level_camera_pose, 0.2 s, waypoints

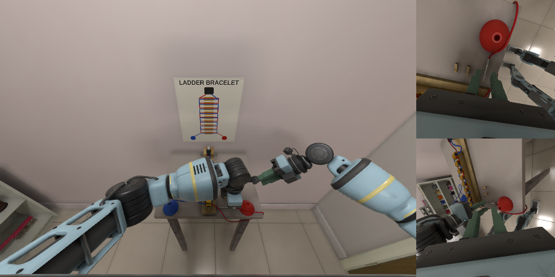R 213 476 312, -70 71 1, 71 70 0, 26. L 91 574 269, 1 100 0, 2 0 -100, 22. Base. Head 0 40. Camera 621, 0 64 77, 100 0 0
R553619328430571501571570500026 L523644317501600500502500400022 B500500500 E500500

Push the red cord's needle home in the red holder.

L521648317501600500499500400022
